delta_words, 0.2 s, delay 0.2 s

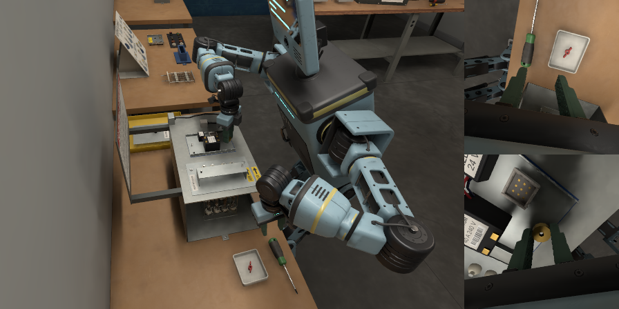R 30 731 929, 2 100 0, 44 -1 90, 25. L 167 760 537, 13 99 4, -94 14 -32, 42. Base. Camera 1715, 4 66 75, 100 -6 0

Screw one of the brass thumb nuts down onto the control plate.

R left 2 cw 13 open 15 L left 1 tipaway 0 B500500500
